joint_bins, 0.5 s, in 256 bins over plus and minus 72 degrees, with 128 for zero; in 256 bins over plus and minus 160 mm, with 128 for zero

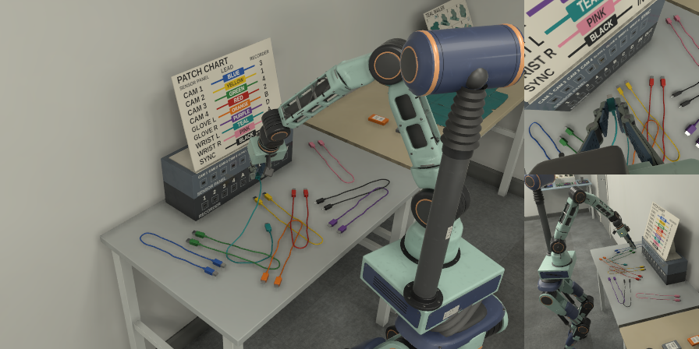R joints -14 25 20 111 -57 34 88, 556 195 179, 50 -10 -86, -21 -98 -1, 16. Torso joints 330. Base. Camera -663 936 1149, 70 -44 -57, -53 -85 0

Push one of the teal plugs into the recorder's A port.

148 148 121 124 109 86 91 0 128 128 128 128
